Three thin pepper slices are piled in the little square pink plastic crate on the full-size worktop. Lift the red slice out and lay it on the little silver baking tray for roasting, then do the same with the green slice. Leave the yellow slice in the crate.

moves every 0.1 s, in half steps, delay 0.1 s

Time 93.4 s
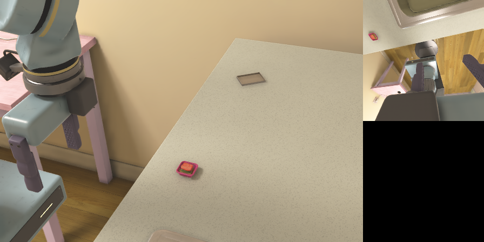C536 R462592367500600500462500408072e390539406

hold
B505500500
B518500500
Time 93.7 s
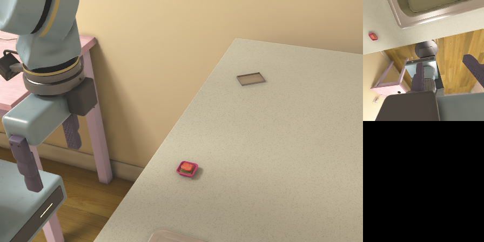C536 R462592367500600500462500408072e390539406

B533500500
B541500499
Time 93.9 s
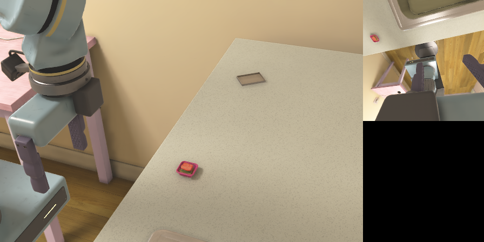C536 R466592365500600500462500408072e393539405

B538500499
B526500500
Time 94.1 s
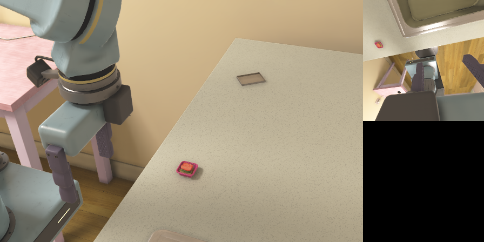C536 R475593361500600500461500408072e401539402

hold
hold
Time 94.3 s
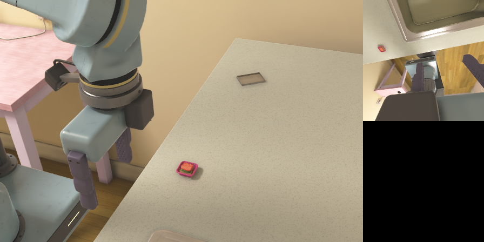C536 R480593359499600500462500408072e407539399

hold
hold
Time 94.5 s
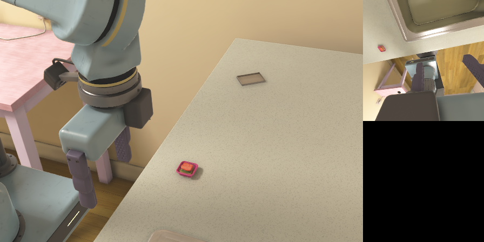C536 R478592360500600500462500408072e408539399

hold
hold
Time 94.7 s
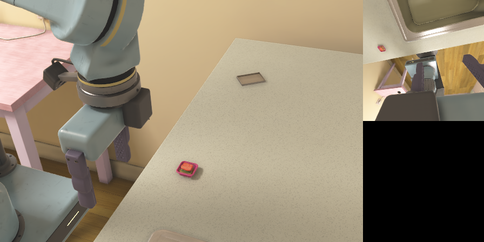C536 R478592360500600500462500408072e407539399

R503504509500500500460
R505510523500500500460
R512520544500500500460
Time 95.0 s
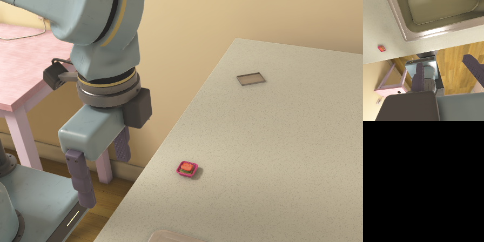C536 R479593360500600500461500408071e407539399

R517528561500500500464
R522538584
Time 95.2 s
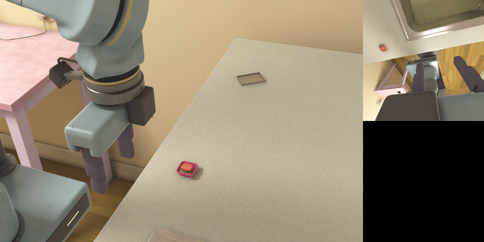C536 R480595365500600500461500408050e407539400

R526546600
R527550607
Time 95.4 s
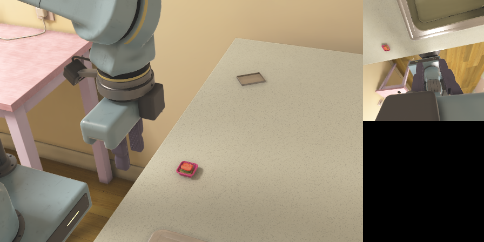C536 R482599373500600500461500408026e406539402

R528550608
R527552610
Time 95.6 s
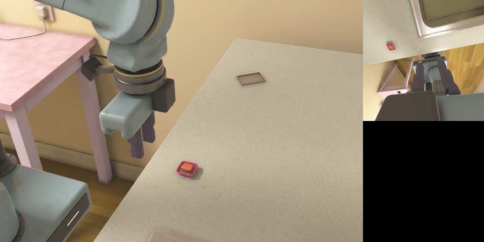C536 R485604385500600500461500408026e407539404

R528554608
R529556605
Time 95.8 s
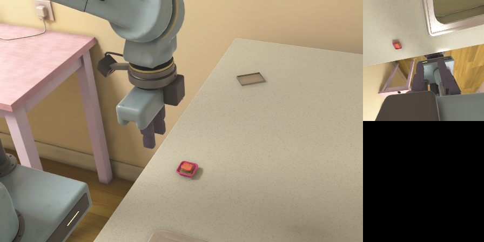C536 R488610397499600500461500408026e409539405

R529558605
R527562601
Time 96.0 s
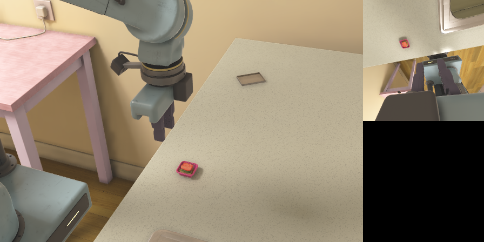C536 R491616409499600500461500408026e414540406

R525568595
R519570578
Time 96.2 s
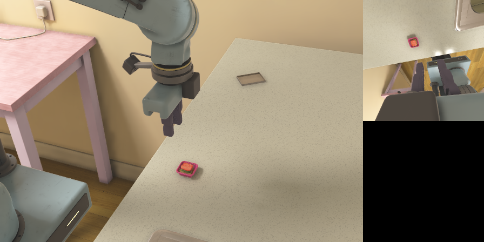C536 R494623420500600500461500408026e419542408

R514568556
R508552528
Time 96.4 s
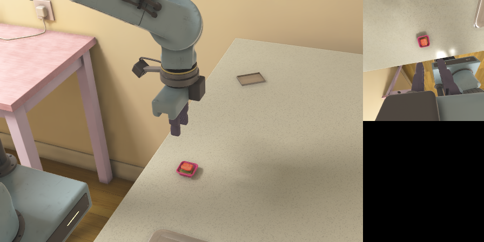C536 R496630429499600500462499408026e425544410

R504536513
R500520503
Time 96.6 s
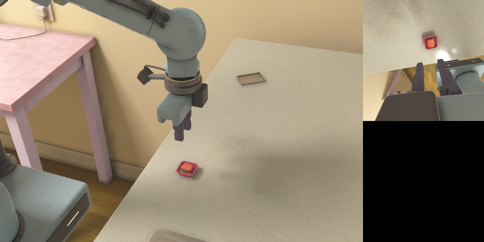C536 R497637432499600500461500408026e430546411

R500512500
hold
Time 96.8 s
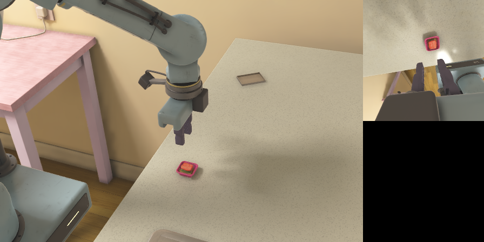C536 R497639433500600500461500408026e431546411

hold
hold
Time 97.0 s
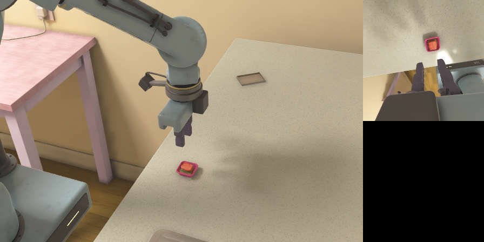C536 R497640433500600500461500408026e431546411

R500502500
R500506497
R500510497
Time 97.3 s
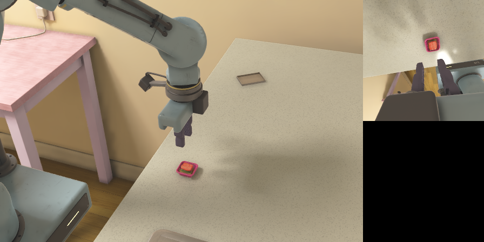C536 R497640433500600500461500408026e431546411

R499512496500498500500
R500510494
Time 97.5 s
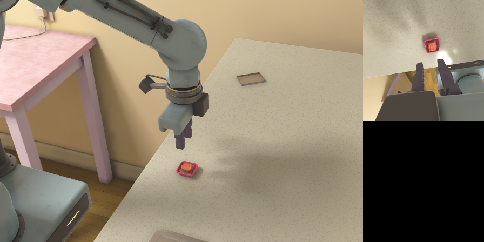C536 R497641432500600500462500408026e432546411

R500510494
R502510496
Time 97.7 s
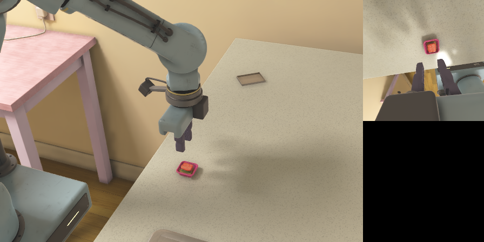C536 R497642432500600500462500407026e432547410

R500510497
R500510497500498500500
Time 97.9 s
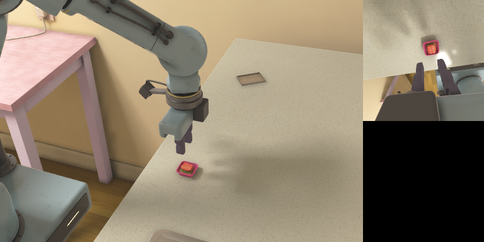C536 R497643431500600500462500407026e433547410

R500512494
R500512494
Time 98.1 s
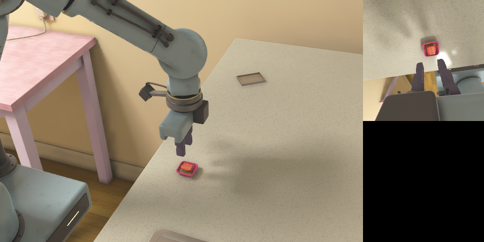C536 R497645431500600500463500407026e433547410

R500510494
R500510497500498500500
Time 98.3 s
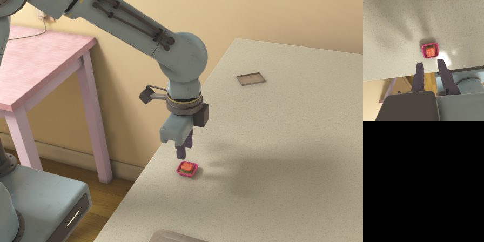C536 R497646430500600500463500407026e434548410

R500512497
R500510497
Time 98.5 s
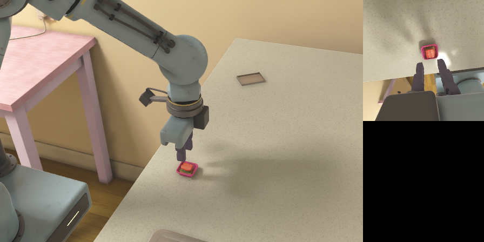C536 R497647430500600500464500407026e434548410

R500510494
R500510494
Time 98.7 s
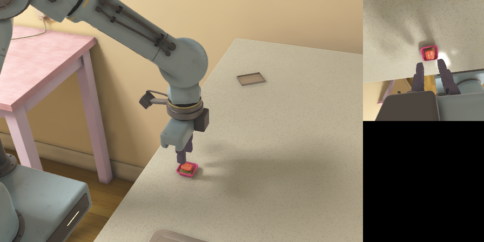C536 R497648430499600500464500407026e435548410

R500510497500498500500
R500510497
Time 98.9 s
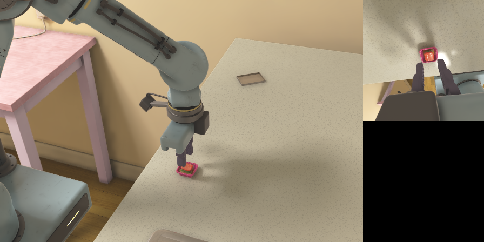C536 R497649429500600500464500407026e436548409

R500512497
R500512500
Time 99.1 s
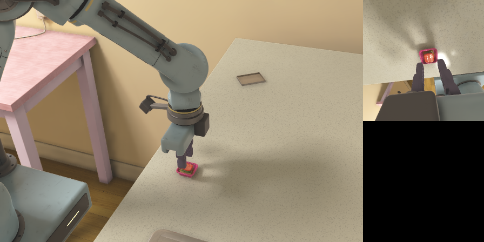C536 R497650429500600500465500406026e436549409

R500512500
R500512500
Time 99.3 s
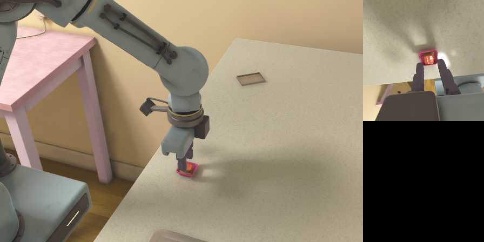C536 R497652429500600500465500406026e437549409

R500508500
R500504500
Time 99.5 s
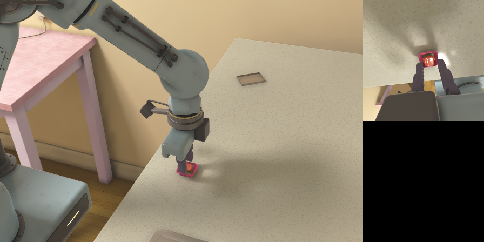C536 R497653429499600500465500406026e438550409

R500504500
hold
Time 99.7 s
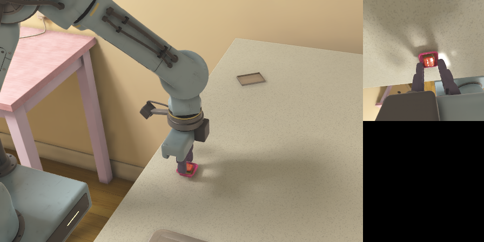C536 R497653429500600500465500406026e438550409

R500502500
R500502500
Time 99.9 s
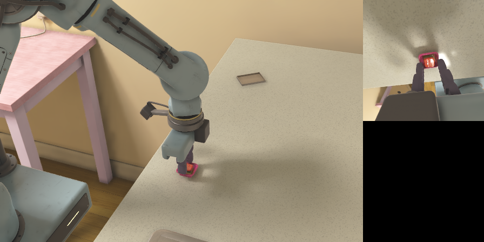C536 R497654429500600500465500406026e438550409

R500504500
R500504500
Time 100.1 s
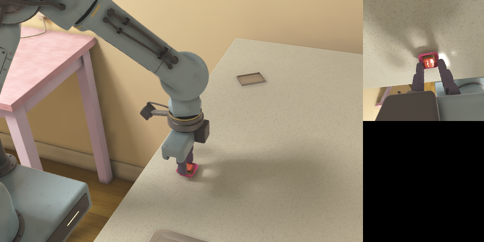C536 R497654429500600500465500406026e438550409

R500504500
R500504500
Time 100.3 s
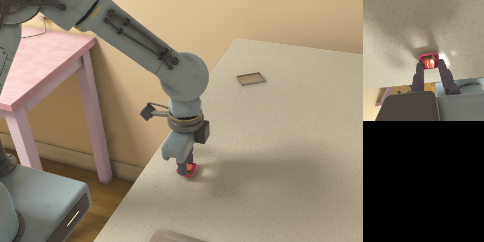C536 R497654429500600500465500406026e439550409

R500504500
R500504500
